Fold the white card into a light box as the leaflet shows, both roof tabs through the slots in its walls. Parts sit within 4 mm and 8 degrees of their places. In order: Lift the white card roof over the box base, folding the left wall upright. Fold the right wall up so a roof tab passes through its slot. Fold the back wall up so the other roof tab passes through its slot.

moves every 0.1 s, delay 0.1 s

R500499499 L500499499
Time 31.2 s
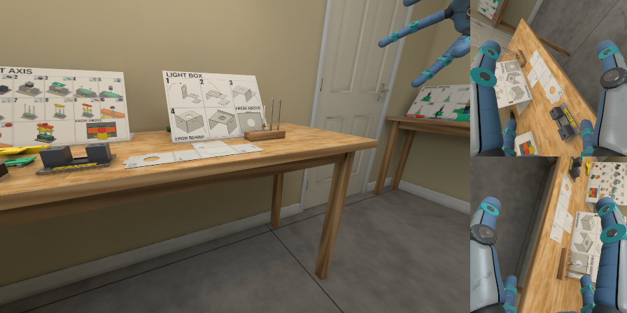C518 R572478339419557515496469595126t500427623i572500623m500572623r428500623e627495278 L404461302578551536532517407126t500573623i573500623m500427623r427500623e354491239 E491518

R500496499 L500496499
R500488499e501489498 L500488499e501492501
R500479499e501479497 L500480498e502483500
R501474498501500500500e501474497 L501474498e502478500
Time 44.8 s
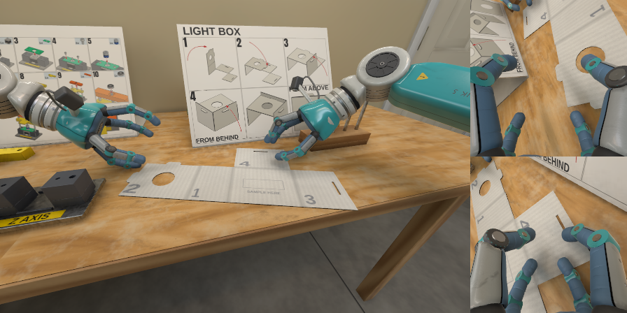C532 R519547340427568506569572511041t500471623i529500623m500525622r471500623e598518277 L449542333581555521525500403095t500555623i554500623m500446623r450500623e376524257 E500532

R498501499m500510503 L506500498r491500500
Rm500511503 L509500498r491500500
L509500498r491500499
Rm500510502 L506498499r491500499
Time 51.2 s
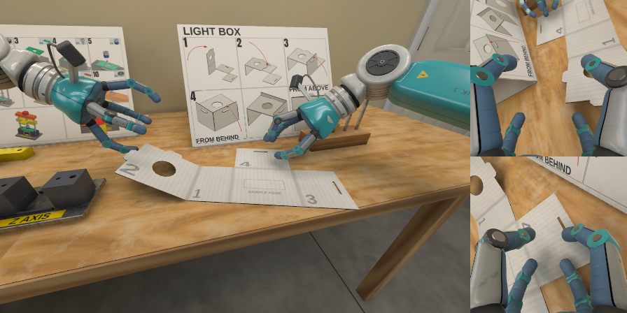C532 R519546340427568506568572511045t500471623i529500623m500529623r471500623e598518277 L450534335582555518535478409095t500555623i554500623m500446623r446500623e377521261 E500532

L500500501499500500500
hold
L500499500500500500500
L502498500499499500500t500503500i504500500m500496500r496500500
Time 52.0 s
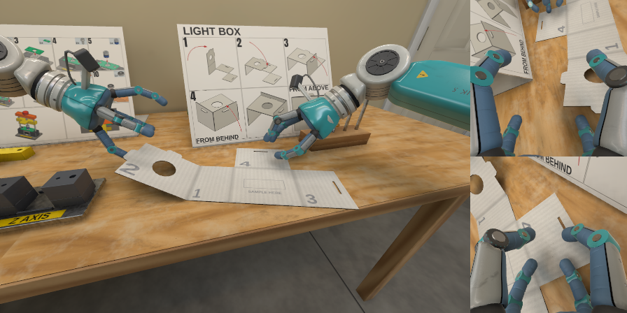C532 R519546340427568506568572512045t500471623i529500623m500529623r471500623e598518277 L453535336582555517541466415116t500565624i564500623m500436623r436500623e380522263 E500532

L525477507483492496500
L529475507483492496500
R500504499 L531480506484492496500
Rm500519502 L530487506484492496500
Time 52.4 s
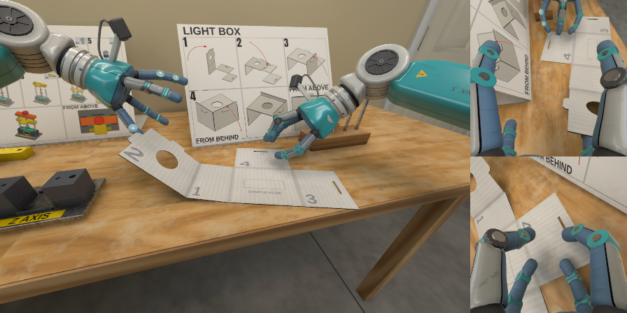C532 R519546340427568505568572511045t500471623i529500623m500529623r471500623e597518277 L464526339583554514548444433126t500573623i573500623m500427623r427500623e385518272 E500532

L525493506484492496500
L521494506484492496500r501500500
L524493505484492496500
L530492505484492497500
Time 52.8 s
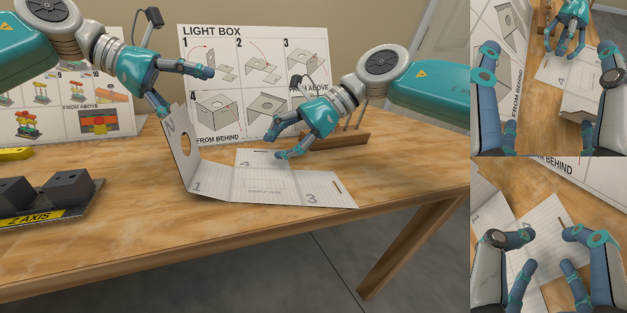C532 R519546339427568505568572511045t500471623i529500623m500529623r471500623e597518277 L476522342584553511551427455126t500573623i573500623m500427623r426500623e393516279 E500532

L534495504485492497500
L537501502485492496500r501500501e527504508
L537508501484491496500r502500501e528508504
L536515499484492496500
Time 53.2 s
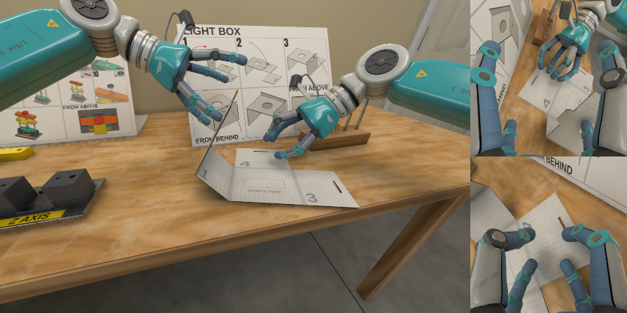C532 R519546339427568505568572511045t500471623i529500623m500529623r471500623e597518277 L492521343586550509551415483126t500573623i573500623m500427623r426500623e406517284 E500532

L531519499486493496500
L526521499487493497500
L518520499489494498500
L510517499491495498500
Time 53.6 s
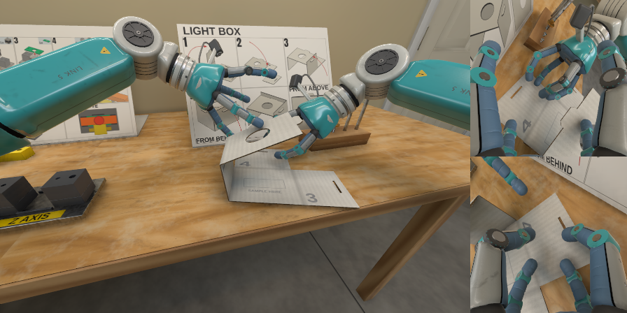C532 R519546339427568505568572511045t500471623i529500623m500529623r471500623e597518277 L504528343588548507548412505126t500573623i573500623m500427623r428500623e413519284 E500532

Rm500518503 L504512500494496498500
R501504499 L502509500496497499500
R501499499 L501508500498499500500
R501494499 L501509500499500500500
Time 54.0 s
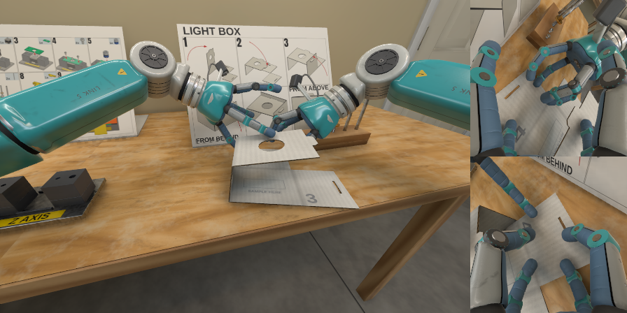C532 R519546339427568505568572511045t500471623i529500623m500529623r471500623e597518277 L507534342588546508545412517126t500573623i573500623m500427623r428500623e416522282 E500532

R506491499
R513489498500501500500m500511500 L500503499
R528492495498506498500m500505499 Lm500496498
R542496491495512496500m500492499 L501502499m500495498
